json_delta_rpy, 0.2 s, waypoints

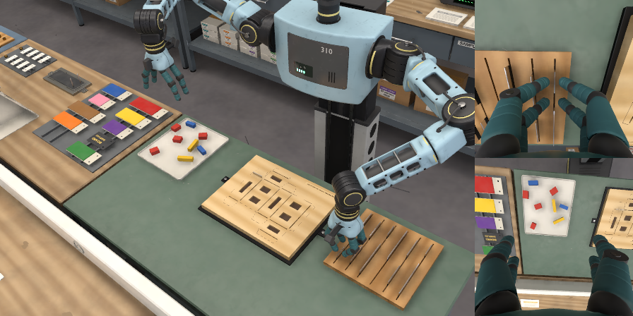R 379 -377 295, 0 0 -100, 0 100 0, 112, tips 19 -66 131, 19 66 131, -19 66 131, -19 -66 131. L 456 272 41, 0 0 -100, -8 -100 0, 12, tips 19 14 131, 19 -14 131, -19 -14 131, -19 15 131. Base. Camera 1202 594 1124, -55 -48 -68, -58 81 -10

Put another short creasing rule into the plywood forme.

{"right": {"position": {"x": -0.3, "y": -0.3, "z": -0.1}}, "left": {"position": {"x": -0.2, "y": 0.2, "z": -8.5}, "rotation": {"roll": 0.0, "pitch": -0.2, "yaw": 0.1}, "thumb": {"thumb_x": 0.0, "thumb_y": 0.1, "thumb_z": 0.4}, "index": {"index_x": 0.0, "index_y": -0.4, "index_z": 0.1}, "middle": {"middle_x": 0.0, "middle_y": -0.3, "middle_z": 0.1}, "ring": {"ring_x": 0.0, "ring_y": -0.2, "ring_z": 0.6}}, "base": {"forward": 0.7, "left": -0.7, "turn_left": 0.0}}
